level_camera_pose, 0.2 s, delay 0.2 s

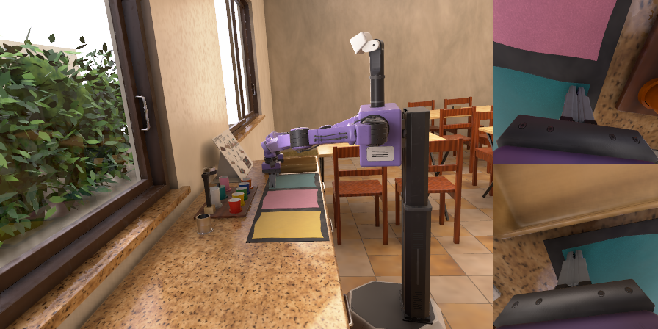R 121 527 1933, 0 100 0, 99 0 -17, 3. L 85 527 1729, 0 100 0, -99 0 16, 4. Base. Camera 543, -2 23 97, 99 10 0
R530632733500600500599500483003 L521632682500600500401500516004 B500500500

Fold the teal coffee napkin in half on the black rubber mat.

R530633734500600499599500483000 L521633682500600500401500516000
